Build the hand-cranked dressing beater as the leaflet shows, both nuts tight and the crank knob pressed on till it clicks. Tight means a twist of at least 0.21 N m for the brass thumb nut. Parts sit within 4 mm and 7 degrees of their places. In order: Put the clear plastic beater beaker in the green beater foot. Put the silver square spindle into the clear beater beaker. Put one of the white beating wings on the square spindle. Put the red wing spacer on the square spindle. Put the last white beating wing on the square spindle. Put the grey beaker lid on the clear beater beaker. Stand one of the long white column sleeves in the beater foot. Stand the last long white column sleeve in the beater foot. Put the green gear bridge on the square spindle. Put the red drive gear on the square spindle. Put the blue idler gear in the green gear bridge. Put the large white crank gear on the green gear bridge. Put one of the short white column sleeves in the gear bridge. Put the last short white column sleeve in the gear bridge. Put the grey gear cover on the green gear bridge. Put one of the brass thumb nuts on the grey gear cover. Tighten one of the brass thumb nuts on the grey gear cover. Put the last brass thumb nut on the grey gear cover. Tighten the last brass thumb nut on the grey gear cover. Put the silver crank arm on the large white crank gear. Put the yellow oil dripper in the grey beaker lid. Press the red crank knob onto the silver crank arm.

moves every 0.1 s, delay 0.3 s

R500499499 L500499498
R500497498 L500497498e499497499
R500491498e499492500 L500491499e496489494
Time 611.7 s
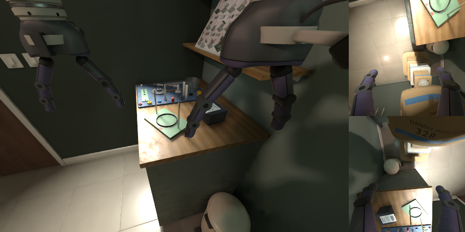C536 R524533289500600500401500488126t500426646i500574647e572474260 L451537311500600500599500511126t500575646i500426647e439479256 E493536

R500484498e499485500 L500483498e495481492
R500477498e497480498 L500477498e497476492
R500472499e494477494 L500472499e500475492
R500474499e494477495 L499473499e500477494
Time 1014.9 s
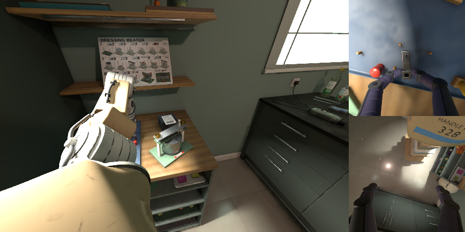C531 R577536212500600500451500587126t500426646i500574647e559476160 L434636411500600500450500587017t500516647i500483647e452537360 E561531

Lt500478489i500533482
Lt500478489
hold
hold
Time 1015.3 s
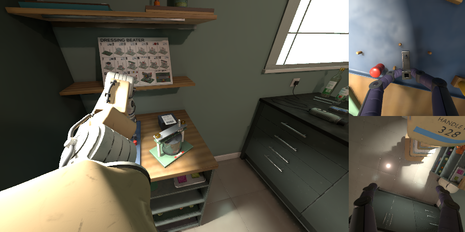C531 R577536212500600500451500587126t500426646i500574647e559476160 L434637411500600500450500587013t500515645i500485646e452537360 E561531

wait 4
L503485498500502500500
L506471497500506500500
L512462496500516500500
L518461494500524500500
L523464493500529500500
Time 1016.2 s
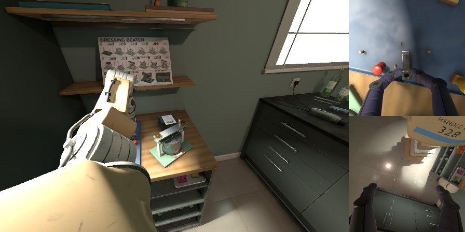C531 R577536212500600500451500587126t500426646i500574647e560476159 L436631411500600501454500589013t500515645i500485646e454532360 E561531

L524467493499531500500
L524471494499531500500
L525474494499531500500
L525476493499531500500
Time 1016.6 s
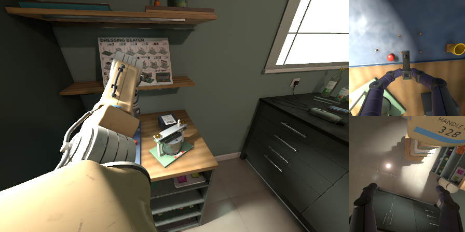C531 R577536212500600500451500587126t500426646i500574647e559476160 L445616409500600501493499600013t500515645i500485646e464520358 E561531

L525477493500531500500
L525478493500532500500
L525480493499531500500
L525482493499531499500
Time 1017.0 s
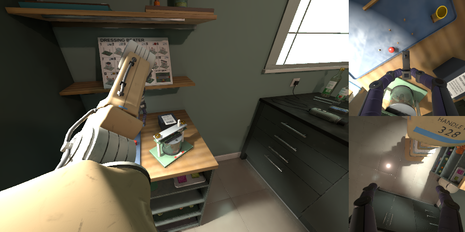C531 R577536212500600500451500587126t500426646i500574647e559476160 L456605407500600501540499592013t500515645i500485646e474513355 E561531

L525483493499531499500
L525483493500531500500
L526483493500531500500e515494493
L525486493500530500500e512495494
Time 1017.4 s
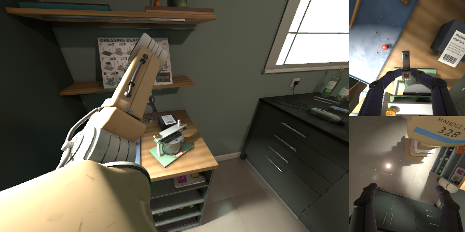C531 R577536212500600500451500587126t500426646i500574647e559476160 L467598405501600500578500563013t500515645i500485646e483511352 E561531

L525486493500531500500
L525487493500531500500
L526488493499531499500
L526489493499531499500e509497494
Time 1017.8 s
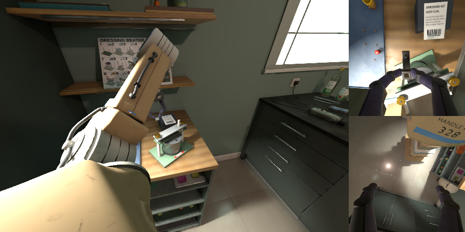C531 R577536212500600500451500587126t500426646i500574647e559476160 L478592402500600500598500520013t500515645i500485646e490508348 E561531

L525490493500531500500e509495493
L526491492500531500500e509495492
L527493493500531499500e509499494
L525495493500530499500e509501496
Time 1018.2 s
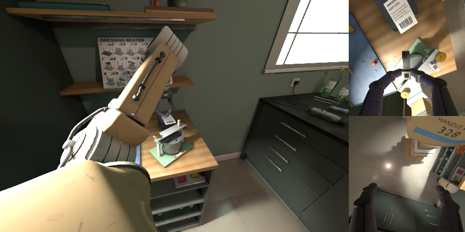C531 R577536212500600500451500587126t500426646i500574647e559476160 L490588400500600499596500473013t500515645i500485646e496507345 E561531

L521498494500526500500e507501496
L517501494500521500500e507502497
L512502496500514499500
L506501497500507499500
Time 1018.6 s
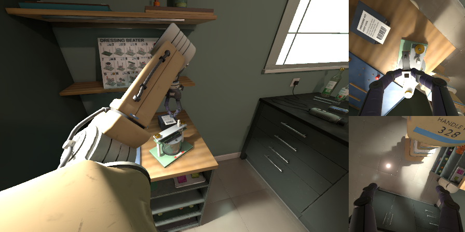C531 R577536213500600500451500587126t500426646i500574647e559476160 L501586398500600499575500434013t500515645i500485646e500506342 E561531

hold
hold
hold
hold
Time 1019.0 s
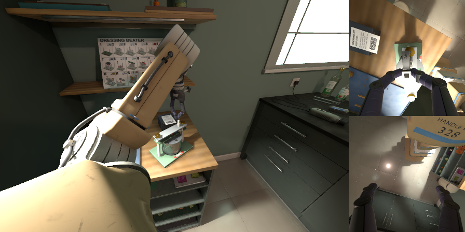C531 R577536212500600500451500587126t500426646i500574647e559476160 L504587397500600499566499425013t500515645i500485646e501507342 E561531

hold
L499498498
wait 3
L501499498
L503500498501501500500
L505500497
L505500497501500500500
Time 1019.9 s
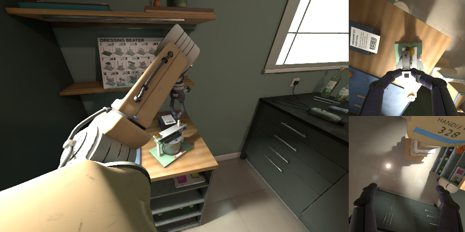C531 R577536212500600500451500587126t500426646i500574647e559476160 L504588397500600499566499425013t500515645i500485646e502507342 E561531

L504501498501500500500
L504501498
L503502497501500500500
L502502497
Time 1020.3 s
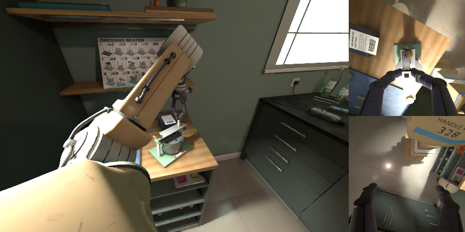C531 R577536212500600500451500587126t500426646i500574647e559476160 L507588397500600501565500424013t500515645i500485646e504508341 E561531

L501502498
L500502499
L499503499
L499503498
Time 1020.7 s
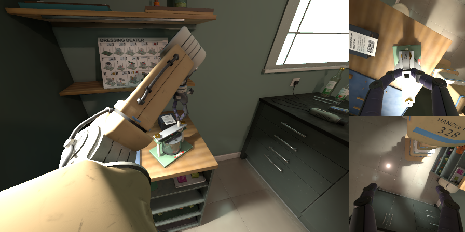C531 R577536212500600500451500587126t500426646i500574647e559476160 L508590396500600501565501424013t500515645i500485646e505509340 E561531

L499503498
L499503498
L500504498
L500504498
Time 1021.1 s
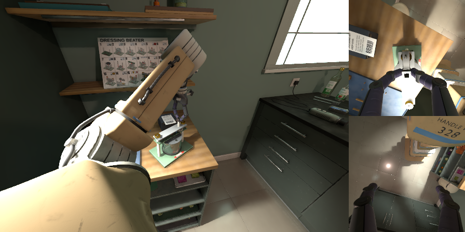C531 R577536212500600500451500587126t500426646i500574647e559476160 L508592396500600501565501424013t500515645i500485646e506510341 E561531

L499503498
L499503498
hold
hold
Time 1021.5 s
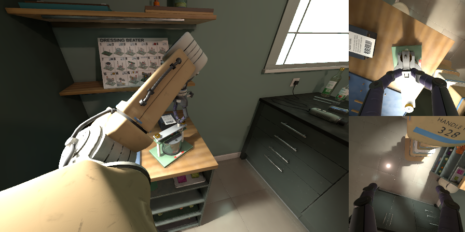C531 R577536212500600500451500587126t500426646i500574647e559476160 L508595396500600501565501424013t500515645i500485646e507511341 E561531

hold
Lt500483493i500526488
Lt500494498i500509497
Lt500501500i500499500
Lt500503500i500497500
Lt500504500i500496500
hold
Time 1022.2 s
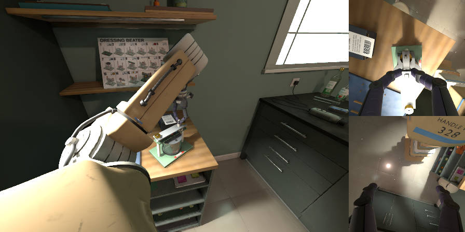C531 R577536213500600500451500587126t500426646i500574647e559476160 L508595396500600501565501424016t500516646i500483646e507512341 E561531

Lt500502500
Lt500502500
Lt500502500i500499500
hold
hold
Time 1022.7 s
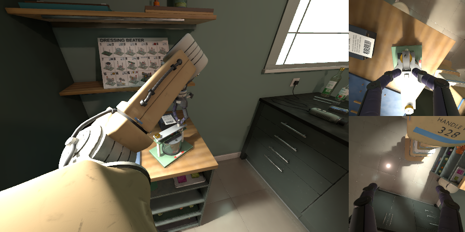C531 R577536212500600500451500587126t500426646i500574647e559476160 L508595396500600501565501424025t500521646i500479647e507512341 E561531

hold
L499496499
L499485499
L494475499501499500500t500507500i500494500
L474482501503492497500t500509500i500492500
L454496504505485494500
L444511510507481493500
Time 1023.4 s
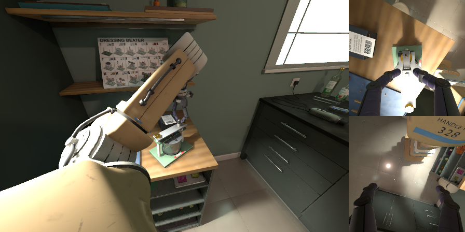C531 R577536212500600500451500587126t500426646i500574647e559476160 L507592397500600502565501424026t500522646i500479647e505509340 E561531

L441521515508480494500i500498500e480505516
L444525520508480495500
L446526523509480496500
L447526525510480497500
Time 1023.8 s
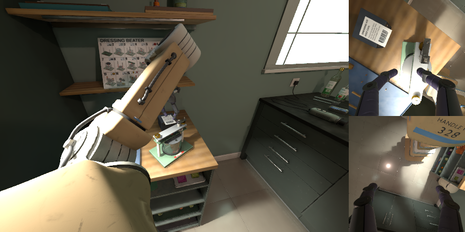C531 R577536213500600500451500587126t500426646i500574647e559476160 L488592401508599511581500441042t500530646i500471647e498508344 E561531

L448525528510480497500
L450524531510480498500
L452522533510480499500
L452521536510480499500e463525514
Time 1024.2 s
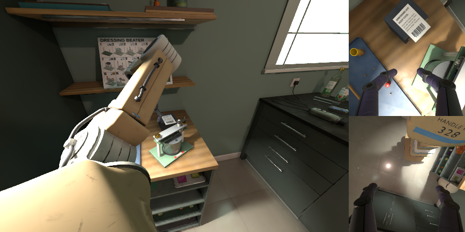C531 R577536212500600500451500587126t500426646i500574647e559476160 L465605412508596526595500469043t500530646i500471647e485515354 E561531

L454520538510481500500e461527511
L458518538510483501500
L463516537509484501500
L473512530507488501500
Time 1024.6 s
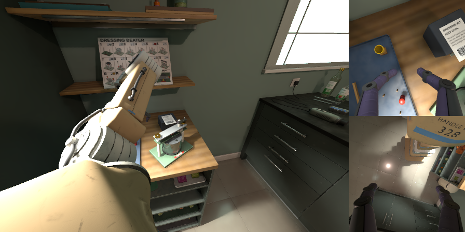C531 R577536212500600500451500587126t500426646i500574647e559477159 L443615427501592539600500498043t500530646i500471647e468527360 E561531

L481508521506492501500
L490503511504496500500
L498499503502498500500
hold
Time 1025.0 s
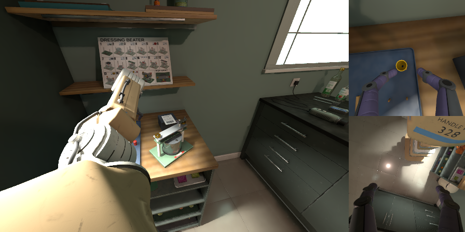C531 R577536212500600500451500587126t500426646i500574647e559476159 L429623442491588547598501518043t500530646i500471647e456539361 E561531

hold
hold
hold
L500497498
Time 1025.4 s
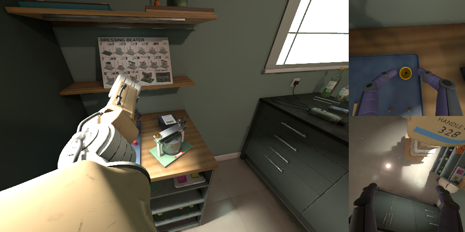C531 R577536212500600500451500587126t500426646i500574647e559476160 L427623444489587548598500521043t500530646i500471647e456541361 E561531

hold
hold
hold
L499506497
L498514495
